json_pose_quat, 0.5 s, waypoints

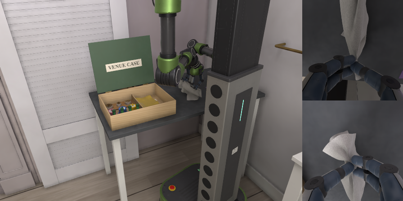R 377 -172 106, 0 0 -100, -22 -98 0, 0, tips 0 -6 142, 12 6 144, -12 7 144. L 236 -139 108, 1 0 -100, -22 -98 0, 0, tips 0 5 142, 12 -4 144, -12 -5 144. Base. Camera -668 861 715, 72 -51 -46, -60 -80 -4
{"right": {"position": [0.377, -0.172, 0.106], "rotation": [0.000, -0.994, 0.111, 0.000], "gripper": 0.000, "thumb": [0.000, -0.006, 0.142], "index": [0.012, 0.006, 0.144], "middle": [-0.012, 0.007, 0.144]}, "left": {"position": [0.236, -0.139, 0.108], "rotation": [0.001, -0.994, 0.112, -0.003], "gripper": 0.000, "thumb": [0.000, 0.005, 0.142], "index": [0.012, -0.004, 0.144], "middle": [-0.012, -0.005, 0.144]}, "base": [0.000, 0.000, 0.000]}

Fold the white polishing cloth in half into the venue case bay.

{"right": {"position": [0.369, -0.222, 0.057], "rotation": [-0.009, -0.993, 0.111, -0.029], "thumb": [0.000, 0.017, 0.128], "index": [0.012, -0.012, 0.135], "middle": [-0.012, -0.012, 0.135]}, "left": {"position": [0.227, -0.190, 0.057], "rotation": [-0.001, -0.994, 0.112, -0.011], "thumb": [0.000, -0.017, 0.128], "index": [0.012, 0.013, 0.135], "middle": [-0.012, 0.014, 0.135]}}
